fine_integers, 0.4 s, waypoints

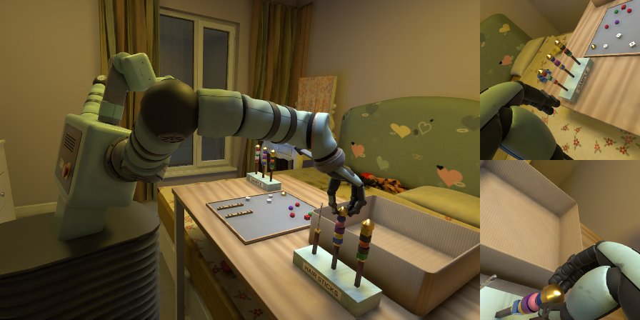R 404 -620 974, -2 1 -100, 78 -63 -2, 19, tips 12 23 104, 18 54 105, 4 55 105. L 529 240 1078, 0 0 -100, -77 64 0, 81, tips 13 10 103, 18 -89 104, 3 -90 105. Base. Camera -140 -858 1209, 66 71 -23, 74 -67 5
40423,-62047,97370,-28248,-13437,172,1908,1196,2307,10436,1812,5435,10514,369,5515,10476,52928,24032,107779,13334,-28444,35,8060,1277,1034,10331,1779,-8904,10426,344,-8953,10525,0,0,0

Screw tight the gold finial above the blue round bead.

40562,-62168,97394,-31310,-440,84,459,1339,3367,10144,1720,4757,10322,380,5288,10414,52975,24030,107757,13331,-28440,32,8060,1277,1034,10331,1779,-8904,10426,344,-8953,10525,5,1,2
